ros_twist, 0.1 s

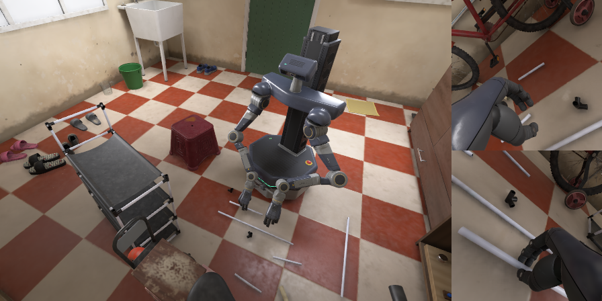R 425 65 38, 3 1 -100, 92 39 3, 7, tips 15 33 124, 23 56 125, 7 56 125, -10 42 57, -22 41 51. L 472 285 201, 2 1 -100, -92 -39 -3, 28, tips 15 -25 124, 24 -68 125, 6 -68 125, -10 -40 66, -21 -39 60. Base. Camera 1133 645 1392, -49 -56 -67, -76 65 1

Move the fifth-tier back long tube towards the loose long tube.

right_twist: {linear: {x: 0.021, y: -0.047, z: 0.113}, angular: {x: 0.00, y: 0.00, z: 0.00}}
right_gripper: {position: 0.000}
right_thumb: {thumb_x: 0.000, thumb_y: 0.000, thumb_z: 0.000}
right_index: {index_x: 0.000, index_y: 0.000, index_z: 0.000}
right_middle: {middle_x: 0.000, middle_y: 0.000, middle_z: 0.000}
right_ring: {ring_x: 0.000, ring_y: 0.000, ring_z: 0.000}
right_little: {little_x: 0.000, little_y: 0.000, little_z: 0.000}
left_twist: {linear: {x: 0.005, y: -0.065, z: -0.064}, angular: {x: 0.00, y: 0.00, z: 0.00}}
left_gripper: {position: 0.028}
left_thumb: {thumb_x: 0.000, thumb_y: 0.000, thumb_z: 0.000}
left_index: {index_x: 0.000, index_y: 0.000, index_z: 0.000}
left_middle: {middle_x: 0.000, middle_y: 0.000, middle_z: 0.000}
left_ring: {ring_x: 0.000, ring_y: 0.000, ring_z: 0.000}
left_little: {little_x: 0.000, little_y: 0.000, little_z: 0.000}
cmd_vel: {linear: {x: 0.000, y: 0.000}, angular: {z: 0.00}}
